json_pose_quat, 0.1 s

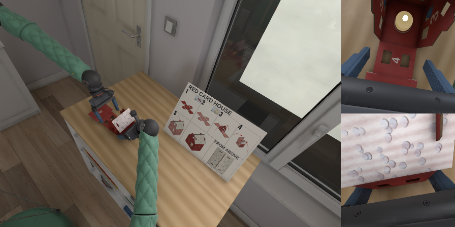R 741 37 19, -21 67 -71, 95 31 0, 91. L 706 150 58, 12 -41 -91, -96 -29 0, 101. Camera 486 -501 864, 47 45 -76, 78 -61 12
{"right": {"position": [0.741, 0.037, 0.019], "rotation": [0.308, -0.544, -0.747, -0.225], "gripper": 0.091}, "left": {"position": [0.706, 0.150, 0.058], "rotation": [0.129, 0.784, -0.581, 0.175], "gripper": 0.101}}

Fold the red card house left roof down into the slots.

{"right": {"position": [0.741, 0.037, 0.018], "gripper": 0.087}, "left": {"position": [0.703, 0.161, 0.059], "rotation": [0.137, 0.782, -0.579, 0.185]}}
